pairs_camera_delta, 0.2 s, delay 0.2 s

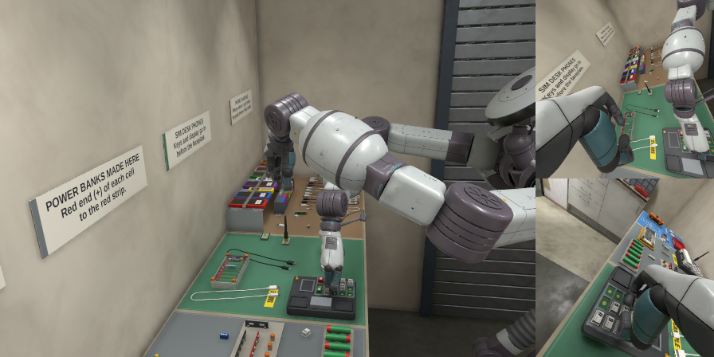R 206 330 1322, 6 90 42, -24 42 -87, 5, tips 24 40 133, 27 75 136, 9 56 79. L 38 27 1166, 4 95 31, 31 28 -91, 10, tips 24 -37 133, 26 -80 136, 9 -55 93. Base. Camera 773, -4 -95 -31

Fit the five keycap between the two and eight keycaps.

R: position x=-1 y=+2 z=+1 rotation rx=-0.1 ry=+0.0 rz=+0.1 grip=-5 thumb thumb_x=+1 thumb_y=+5 thumb_z=-2 index index_x=+1 index_y=-4 index_z=-2 middle middle_x=+0 middle_y=-1 middle_z=+1 | L: position x=+0 y=+0 z=+1 rotation rx=-0.1 ry=+0.0 rz=+0.0 thumb thumb_x=+0 thumb_y=+0 thumb_z=+0 index index_x=+0 index_y=+0 index_z=+0 middle middle_x=+0 middle_y=+0 middle_z=+0 | base forward=+0 left=+0 turn_left=+0.0
